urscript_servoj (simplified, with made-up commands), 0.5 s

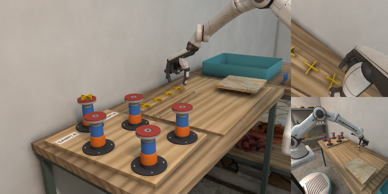R joints 32 48 73 25 33 -58, 759 -351 899, 1 0 -100, 99 -12 1, 47, tips 22 19 177, 22 114 178, 9 62 106, -14 57 94, -30 55 84. Torso joints 541. Base. Camera 151 1050 1355, 47 -81 -34, -87 -49 -4
servoj([0.5634, 0.8449, 1.2654, 0.4282, 0.5713, -1.0207])
rq_move(167)
set_thumb([0.022, 0.019, 0.177])
set_index([0.022, 0.114, 0.178])
set_middle([0.009, 0.062, 0.106])
set_ring([-0.014, 0.057, 0.094])
set_little([-0.030, 0.055, 0.084])
set_torso([0.541])
set_base([0.000, 0.000, 0.0000])

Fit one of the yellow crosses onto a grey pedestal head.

servoj([0.5590, 0.8435, 1.2693, 0.4286, 0.5660, -1.0155])
set_thumb([0.022, 0.020, 0.177])
set_middle([0.009, 0.062, 0.105])
set_ring([-0.014, 0.057, 0.093])
set_base([0.000, 0.000, 0.0001])
